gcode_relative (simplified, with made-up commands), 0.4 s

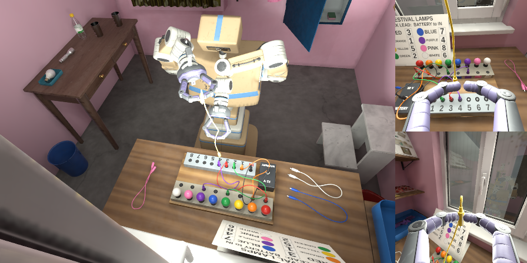R 603 36 564, 87 49 -7, 50 -87 0, 5, tips 0 -11 130, 0 10 130. L 517 48 236, 84 0 -54, 0 -100 0, 4, tips 0 12 128, 0 -8 129. Base. Camera 1063 180 1048, -57 -22 -80, -23 97 -10

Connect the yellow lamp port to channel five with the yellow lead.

T1 G91 G1 X0.0 Y0.0 Z0.0 A0.0 B0.0 C0.0 S0.0
T2 G91 G1 X0.0 Y0.0 Z0.0 A0.0 B0.0 C0.0 S0.0
T2 M100 (thumb) 0.0 -13.6 -8.9
T2 M100 (index) 0.0 19.0 -14.9
